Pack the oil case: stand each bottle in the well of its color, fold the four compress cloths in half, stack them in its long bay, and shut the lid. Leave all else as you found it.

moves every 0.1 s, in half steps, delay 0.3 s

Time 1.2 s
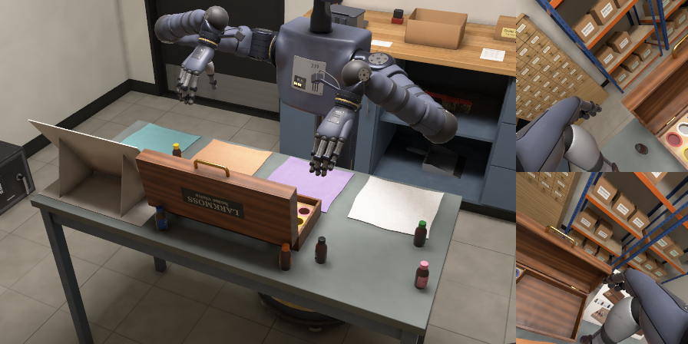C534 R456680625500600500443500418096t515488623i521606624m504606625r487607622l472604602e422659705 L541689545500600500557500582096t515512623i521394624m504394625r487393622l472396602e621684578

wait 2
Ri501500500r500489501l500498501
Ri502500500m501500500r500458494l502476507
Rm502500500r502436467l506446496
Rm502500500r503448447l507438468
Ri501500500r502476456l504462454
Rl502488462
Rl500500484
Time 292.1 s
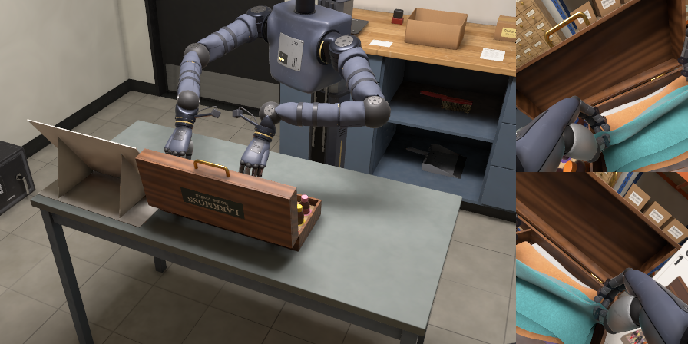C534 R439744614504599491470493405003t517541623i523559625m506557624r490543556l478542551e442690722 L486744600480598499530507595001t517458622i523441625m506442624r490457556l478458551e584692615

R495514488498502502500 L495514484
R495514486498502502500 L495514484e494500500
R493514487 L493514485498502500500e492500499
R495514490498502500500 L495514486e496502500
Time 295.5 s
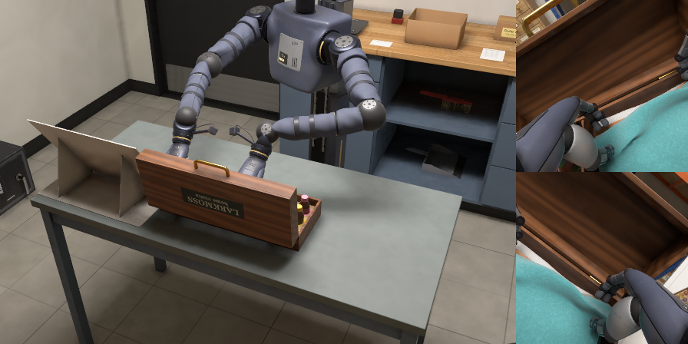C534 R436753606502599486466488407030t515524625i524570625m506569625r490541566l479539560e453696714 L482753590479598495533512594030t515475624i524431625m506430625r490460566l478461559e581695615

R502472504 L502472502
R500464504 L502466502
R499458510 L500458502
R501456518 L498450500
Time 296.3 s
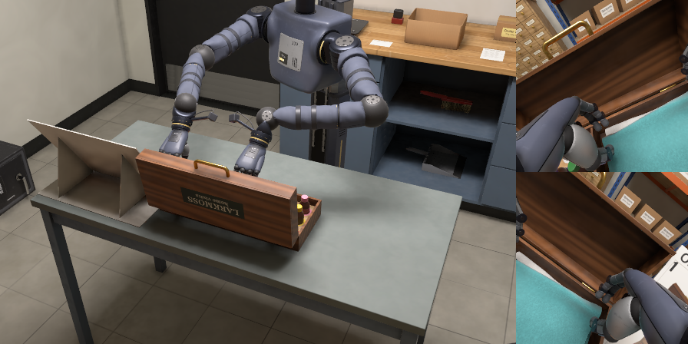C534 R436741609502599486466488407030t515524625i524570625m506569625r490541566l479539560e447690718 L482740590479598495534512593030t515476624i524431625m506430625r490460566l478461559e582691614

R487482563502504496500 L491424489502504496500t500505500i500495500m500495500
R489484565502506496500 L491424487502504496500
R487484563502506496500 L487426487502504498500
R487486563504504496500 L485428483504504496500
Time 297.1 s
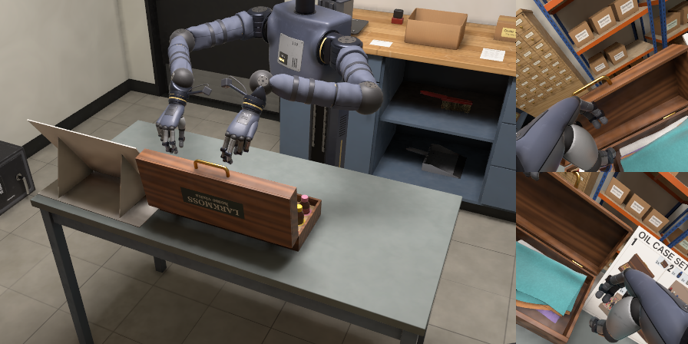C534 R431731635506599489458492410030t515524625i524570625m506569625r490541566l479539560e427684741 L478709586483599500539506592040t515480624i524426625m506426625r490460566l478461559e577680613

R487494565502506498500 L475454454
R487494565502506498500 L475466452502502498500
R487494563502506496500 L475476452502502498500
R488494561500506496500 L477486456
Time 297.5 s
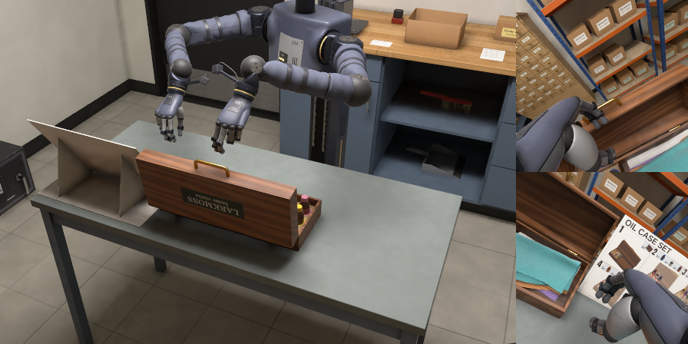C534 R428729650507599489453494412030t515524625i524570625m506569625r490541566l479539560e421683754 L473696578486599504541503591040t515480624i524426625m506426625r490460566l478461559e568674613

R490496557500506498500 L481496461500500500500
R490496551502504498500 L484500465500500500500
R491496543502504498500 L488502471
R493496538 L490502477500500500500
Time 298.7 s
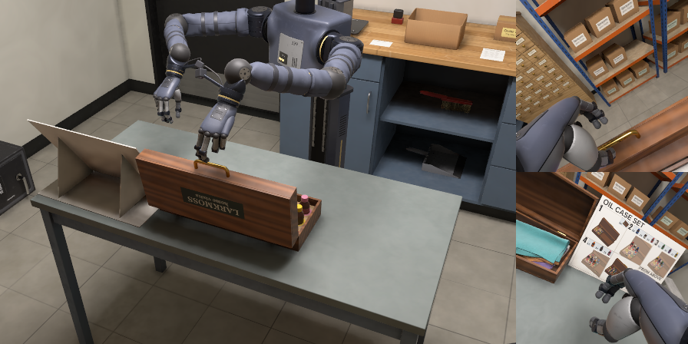C534 R423727676509599490445497416030t515524625i524570625m506569625r490541566l479539560e417682781 L465692561487599506543500591040t515480624i524426625m506426625r490460566l478461559e550669616

L500502502
L500506502
L500510500
L500516500
L502522502
L502524502
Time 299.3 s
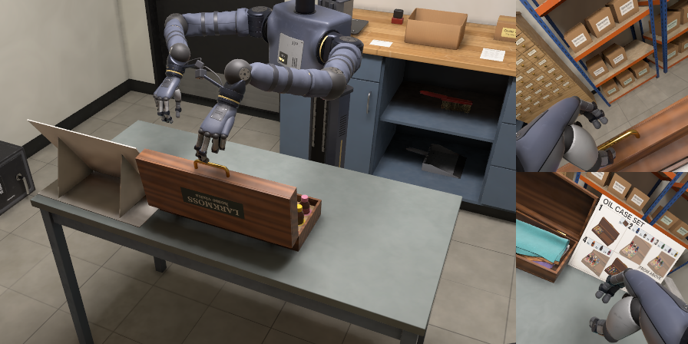C534 R423727676510599490445497416030t515524625i524570625m506569625r490541566l479539560e417682781 L465693561487599506542500591040t515480624i524426625m506426625r490460566l478461559e550670616

L502522502
L502520502e508502497
L500516502
L500512502
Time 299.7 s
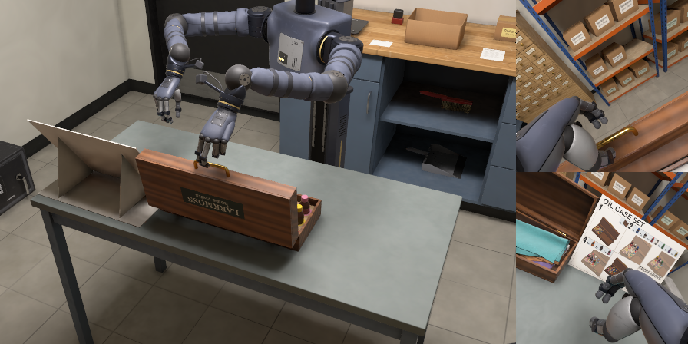C534 R423727676510599490445497416030t515524625i524570625m506569625r490541566l479539560e417682781 L465697561487599506542500591040t515480624i524426625m506426625r490460566l478461559e551672616

L502510500
L500504500
L500502500
Lt500495500i500504500m500504500
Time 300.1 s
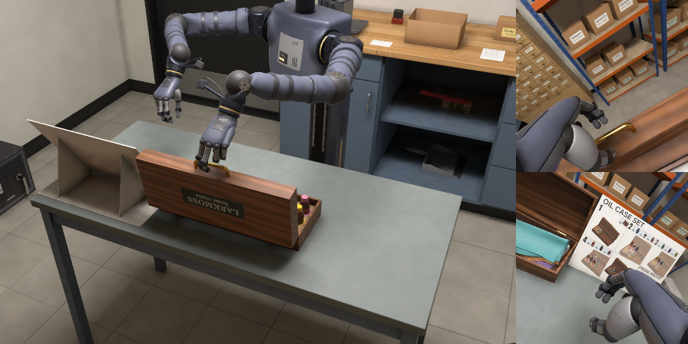C534 R423727676509599490445497416030t515524625i524570625m506569625r490541566l479539560e417681781 L465701562487599506542500591040t515480624i524426625m506426625r490460566l478461559e553673615

Lt500494500m500505500
Li500504500
Li500501500m500501500
Lt501491498i499504499m500504499r500499499l501499499
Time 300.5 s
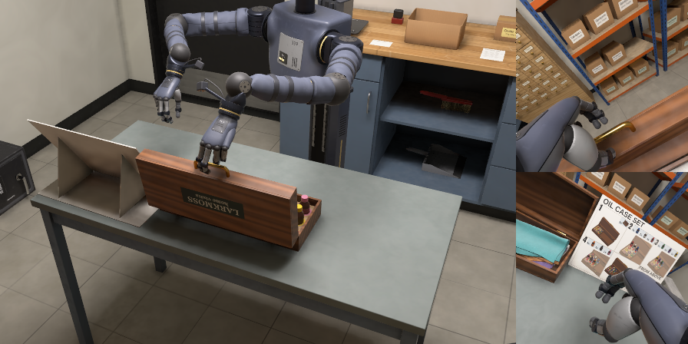C534 R423727676510599490445497416030t515524625i524570625m506569625r490541566l479539560e417681781 L465702561487599506542500591038t515480624i524427625m506426625r490460566l478461559e553673615

Lt500499500i500501500m500501500r500500501l501500500
Lt501494499i499503500m500504499r500500499l500500499
Lt500499501i500503501m500504501r500500501l500500501
Lt500499501
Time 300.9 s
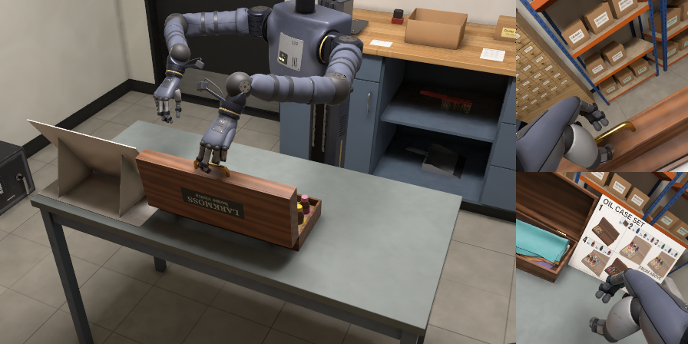C534 R423727676510599490445497416030t515524625i524570625m506569625r490541566l479539560e417681781 L465702561487599506542500591028t515473624i524431625m506431625r490460565l479461559e553673615

Lt499503501m500500501
Lt500493499i500504499m500503499r500500499l500500499
Lt499500500i500501500m500501500r500501500l500501500
Lt500494499i500503499m500504499r500500499l500500499
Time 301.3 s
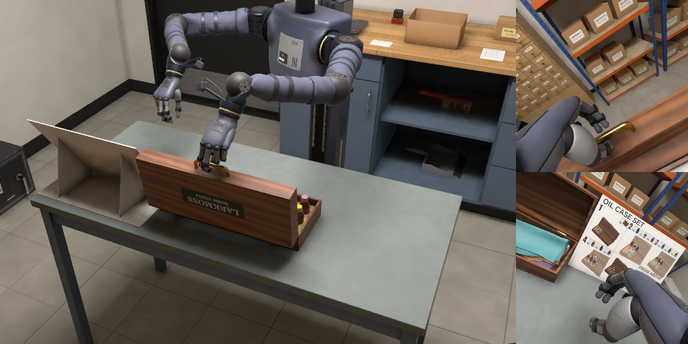C534 R423727676510599490445497416030t515524625i524570625m506569625r490541566l479539560e417681781 L465701561487599506542500591020t516469624i523434626m506435625r490460566l479461559e553673615

Lt500499500i500502500m500502500r500500501l500500501
Lt500497500i500504500m500505500
Lt500498501
Lt500497500i500504500m500504500
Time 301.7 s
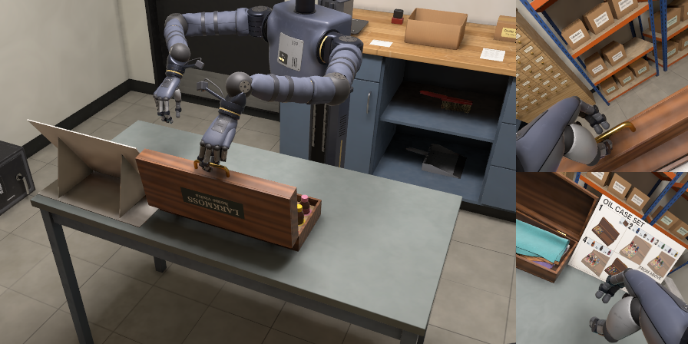C534 R423727676510599490445497416030t515524625i524570625m506569625r490541566l479539560e417681781 L465701561487599506542500591015t515467624i523437625m506437625r490460566l478461559e553673615

Lt500496500i500504500m500505500
Lt500501500i500504500m500505500
Lt500497499i500501499m500501499
Lt501488496i499504498m500504497r500500498l501500498
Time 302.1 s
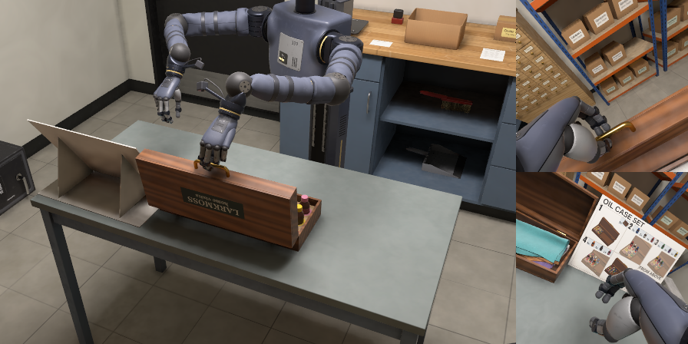C534 R423727676509599490445497416030t515524625i524570625m506569625r490541566l479539560e417681781 L465701561487599506542500591009t515465625i523441625m506442625r490460566l478461560e553673615

Lt502479492i498507497m499507495r500500497
Lt503477491i498509497m499510495l501500497
Li498510496r500500497l501500497
Lr500500497
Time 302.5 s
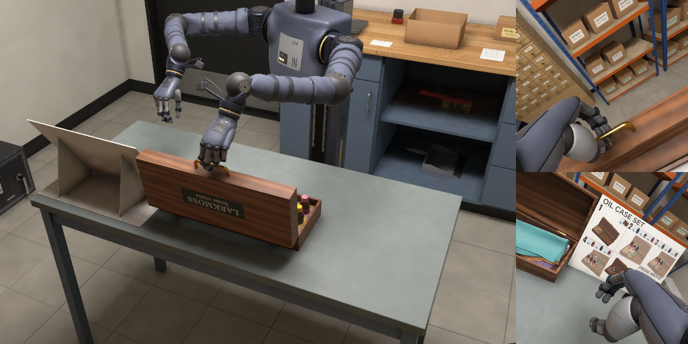C534 R423727676510599490445497416030t515524625i524570625m506569625r490541566l479539560e417681781 L465702561487599506542500591006t515464624i523443625m506443625r490460565l479461559e553673615

Lr500500497l501500498
Li499509497r500500497l500500498
hold
Lr500499497l500500498
L500496500498500500500t503476490i498510496m500511495l500499498
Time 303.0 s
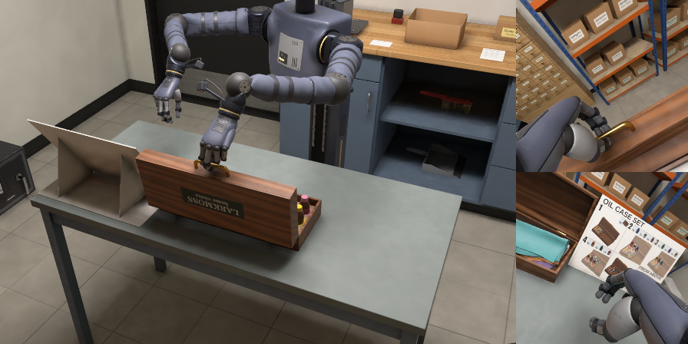C534 R423727676510599490445497416030t515524625i524570625m506569625r490541566l479539560e417681781 L465702562487599506543500591004t515463624i523443625m506444625r490460561l479461555e553674615

L502496502t503474488i498511495m500512494
L504496504i498512495r499499498l500499499
L505494510498500502500l500499499
L507492517496500502500r500499499
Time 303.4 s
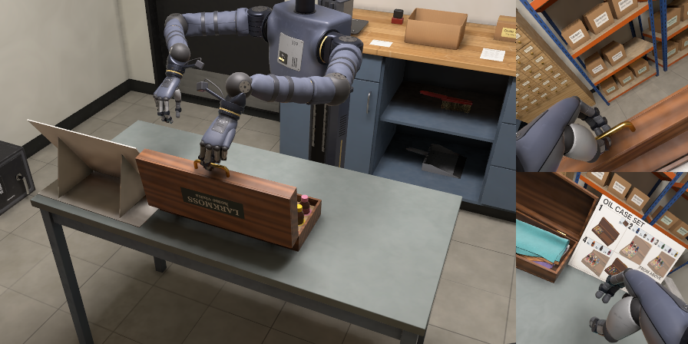C534 R423727676510599490445497416030t515524625i524570625m506569625r490541566l479539560e417681781 L465702562487599506543500591004t515463624i523443625m506444625r490460558l479461553e553674615

L509492521496500502500r500498499l500499499
L510492523496500504500
L512492527494500504500
L514492531494502504500
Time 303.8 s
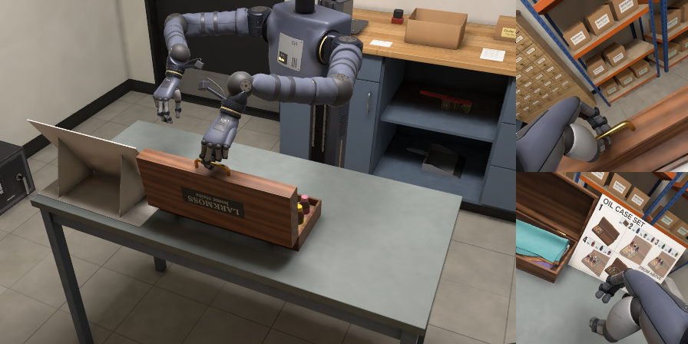C534 R423727676510599490445497416030t515524625i524570625m506569625r490541566l479539560e417681781 L466701563487599504542502591004t515462624i523443625m508444625r490459557l478459552e556674614

L517492537494502504500
L519492541492500503500
L521494544490500503500
L521498546490500505500
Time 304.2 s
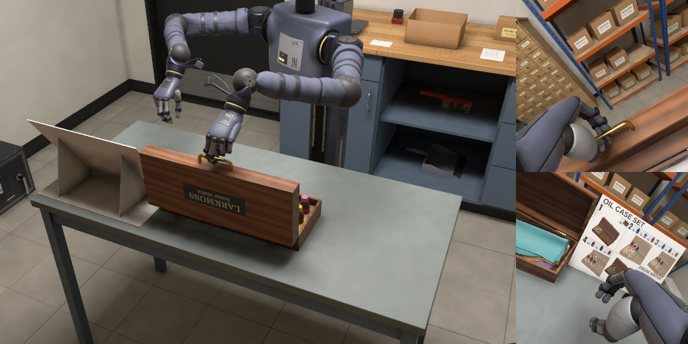C534 R423727676510599490445497416030t515524625i524570625m506569625r490541566l479539560e417681781 L468700568484599499542507590004t515462624i524443625m508444625r490457556l478458551e562675613

L523500548490500505500
L523502550490500505500
L523506548490502505500e536504501
L521508548490502505500m497513493e530500502
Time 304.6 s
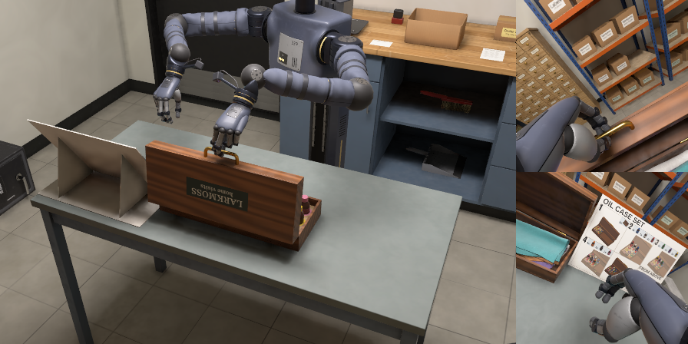C534 R423727676510599490445497416030t515524625i524570625m506569625r490541566l479539560e417681781 L472700576481598492542516589004t515462624i524443625m508444625r490457556l478458551e571677613

L521510548490500503500
L523512548490500503500
L523514546490500505500
L523516544490500505500
